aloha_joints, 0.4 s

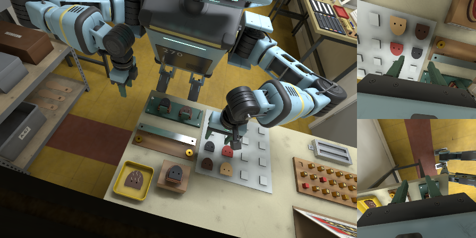R joints 135 46 -89 132 -77 92 -4, 374 -167 111, 0 0 -100, -100 0 0, 46. L joints 129 48 -88 114 97 -96 67, 469 211 101, -1 1 -100, 0 -100 -1, 61. Torso joints 323. Base. Camera 794 61 650, -55 0 -84, -23 96 15
[2.259, 0.833, -1.531, 1.993, 1.695, -1.669, 1.168, 0.56, 2.360, 0.805, -1.560, 2.303, -1.343, 1.597, -0.071, 0.41, 0.323, 0.000, 0.000, 0.000]

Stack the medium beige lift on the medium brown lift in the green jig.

[2.202, 0.875, -1.562, 1.752, 1.614, -1.640, 0.880, 0.56, 2.350, 0.805, -1.567, 2.303, -1.354, 1.592, -0.072, 0.41, 0.327, 0.000, 0.000, 0.000]
